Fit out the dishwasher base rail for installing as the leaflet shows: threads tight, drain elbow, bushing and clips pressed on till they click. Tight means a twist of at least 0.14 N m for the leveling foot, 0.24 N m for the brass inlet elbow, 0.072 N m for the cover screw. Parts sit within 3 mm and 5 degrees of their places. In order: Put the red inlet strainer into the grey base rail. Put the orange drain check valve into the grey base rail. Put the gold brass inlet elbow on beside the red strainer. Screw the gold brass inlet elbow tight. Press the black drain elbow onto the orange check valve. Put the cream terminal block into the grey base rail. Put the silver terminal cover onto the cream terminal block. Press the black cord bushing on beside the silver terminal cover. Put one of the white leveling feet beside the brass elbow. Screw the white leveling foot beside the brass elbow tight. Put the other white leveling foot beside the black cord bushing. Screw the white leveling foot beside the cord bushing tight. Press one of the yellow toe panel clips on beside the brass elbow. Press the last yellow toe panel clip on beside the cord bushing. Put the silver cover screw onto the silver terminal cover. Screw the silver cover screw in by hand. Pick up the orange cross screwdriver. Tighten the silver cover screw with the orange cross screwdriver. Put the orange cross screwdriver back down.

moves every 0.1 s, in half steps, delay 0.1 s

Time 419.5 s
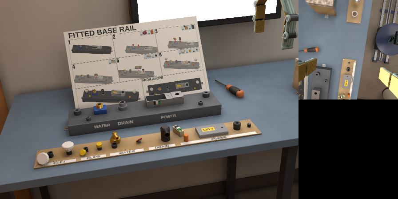C526 R593594530500600500516500401176e634437446

hold
B504500500
B514500500
B529500500
B542500500
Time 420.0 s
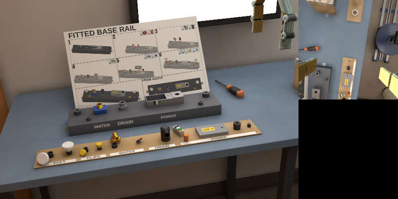C526 R590594529499600500516500401176e632437446

B551500500
B556500500
B557500500
B553500500
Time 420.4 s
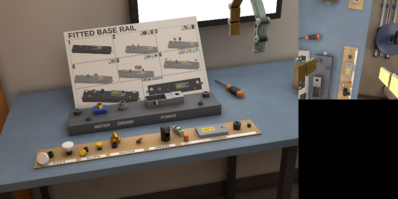C526 R568594525500600500516500401176e612437443

B545500500
B533500499
B519500500
hold
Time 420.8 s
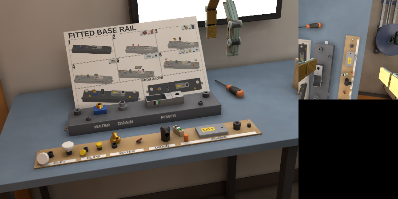C526 R550595523501600500516500401176e592437439

hold
hold
hold
hold
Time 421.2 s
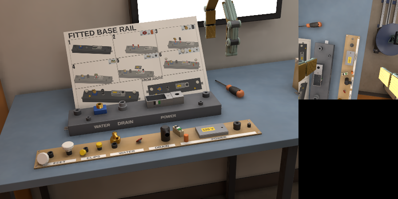C526 R550594522500600500516500401176e591437439

hold
R484502498500512500460
R466506498500528500460
R443510498500546500460
R427512498500558500460
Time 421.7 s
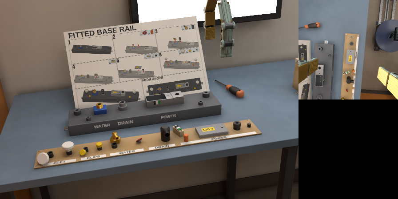C526 R547595522500600500506500400163e589438440

R416514498500566500460
R413516497500568500460
R415514497502568502460
R415514497502570502460
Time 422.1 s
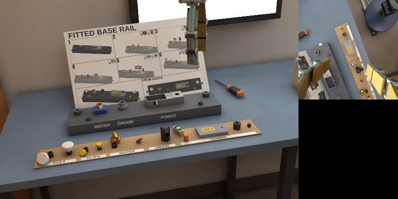C526 R530598522502600500460500408105e579442443

R415514497501570504460
R413516497501568504463
R413516497501570504500
R413516497502572502500
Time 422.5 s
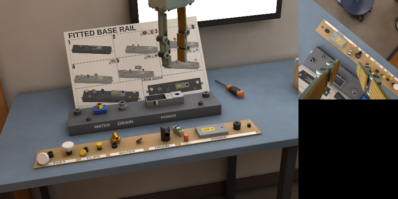C526 R512601521501600500420501440048e569447445

R418514498502564502500
R431512497501554504500
R449508499501542504500
R466506498501528504500
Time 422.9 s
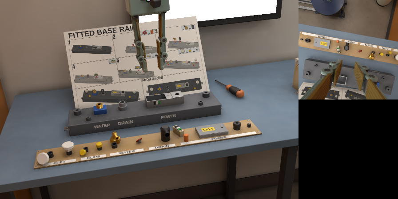C526 R495604520502600500401502484040e558453447

R482502500501514504500
hold
hold
hold
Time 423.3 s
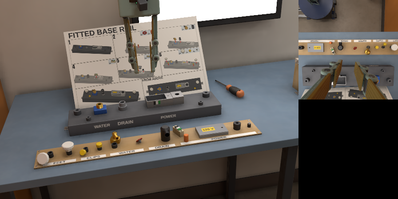C526 R490604520501600500400501498040e556454447

hold
R500500500
R498500500498498498497
R491502494491488494497
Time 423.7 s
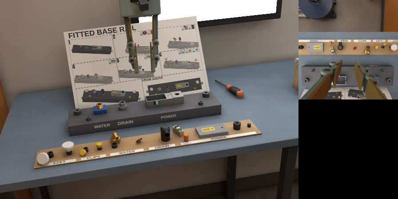C526 R490604520500600500400500497040e556454447

R482506490482474488497
R474510486473460482500
R467512480464450480500
R464514478457446480500
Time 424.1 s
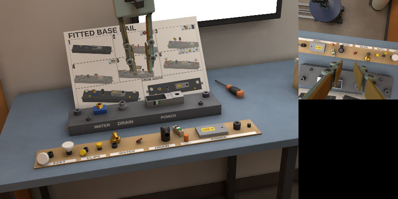C526 R487605518508599490402506480037e549461452

R464520480456448484500
R469550483460458487500
R479586485465468490500
R486610489477478495500
